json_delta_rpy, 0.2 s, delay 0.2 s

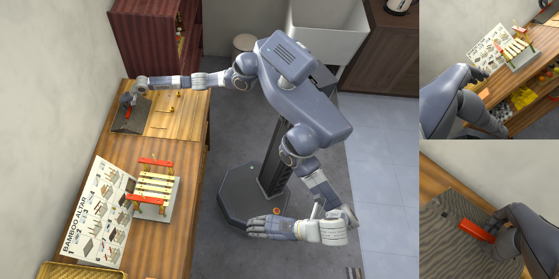R 616 -554 73, 0 0 -100, 87 -50 0, 15, tips 15 32 123, 23 63 125, 6 63 125, -10 40 65, -21 39 59. L 313 408 395, 19 -15 -97, -77 60 -24, 96, tips 15 12 123, 21 -106 124, 4 -106 125, -13 -107 122, -28 -104 102. Base. Camera 590 567 1374, -21 -49 -85, -92 39 0

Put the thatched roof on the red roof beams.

{"right": {"grip": 0.00, "thumb": {"thumb_x": 2.7, "thumb_y": 22.4, "thumb_z": -9.9}, "index": {"index_x": -1.4, "index_y": -10.2, "index_z": -2.5}, "middle": {"middle_x": -1.0, "middle_y": -9.6, "middle_z": -3.9}, "ring": {"ring_x": 0.0, "ring_y": -0.1, "ring_z": -3.6}, "little": {"little_x": 0.8, "little_y": 0.1, "little_z": -2.9}}}
